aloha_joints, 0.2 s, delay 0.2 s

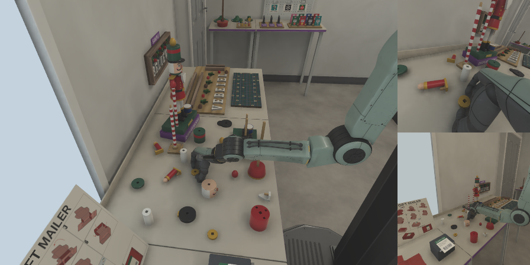R joints -5 2 88 -31 -60 83, 624 -24 0, 33 18 -93, 47 -88 0, 26, tips 22 25 129, 22 88 130, 8 53 89, -13 48 80. Torso joints 732. Base. Camera 443 652 739, 18 -77 -61, -98 -20 -3
[-0.091, 0.043, 1.531, -0.533, -1.040, 1.456, 0.23, 0.022, 0.025, 0.129, 0.022, 0.088, 0.130, 0.008, 0.053, 0.089, -0.013, 0.048, 0.080, 0.732, 0.000, 0.000, 0.000]

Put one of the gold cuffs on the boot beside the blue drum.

[-0.090, 0.043, 1.529, -0.533, -1.037, 1.457, 0.17, 0.022, 0.029, 0.129, 0.023, 0.083, 0.130, 0.008, 0.053, 0.090, -0.013, 0.048, 0.080, 0.732, 0.000, 0.000, 0.000]
